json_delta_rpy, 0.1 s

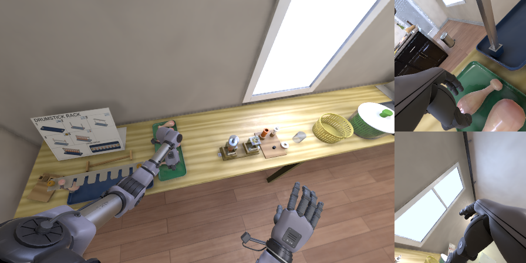R 448 -165 414, 89 -5 -45, 45 0 89, 96, tips 15 -12 123, 26 105 124, 5 106 125, -16 106 122, -40 102 103. L 424 357 56, 23 6 -97, 73 65 22, 51, tips 15 -14 124, 23 -80 125, 5 -79 125, -11 -40 66, -27 -38 59. Base. Camera 218 38 938, 45 30 -84, 55 -83 0

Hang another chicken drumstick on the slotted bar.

{"left": {"position": {"x": 2.0, "y": 0.1, "z": -8.1}, "rotation": {"roll": -0.1, "pitch": 0.1, "yaw": 0.0}}}
